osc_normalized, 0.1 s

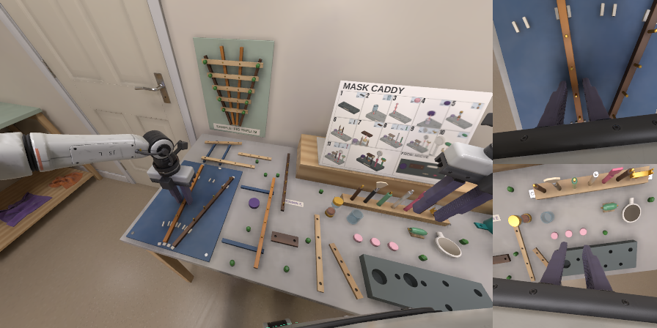R 290 -462 198, 1 0 -100, -62 -79 0, 30. L 515 175 22, 0 0 -100, -28 -96 0, 30. Base. Head -7 45. Camera 151 -10 548, 70 -9 -71, -13 -99 0

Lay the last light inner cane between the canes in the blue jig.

[0.000, 0.000, 0.000, 0.000, 0.000, 0.000, 0.53, -0.001, -0.003, 0.072, 0.000, 0.000, 0.000, 0.53, 0.000, 0.000, 0.000, 0.000, 0.000]
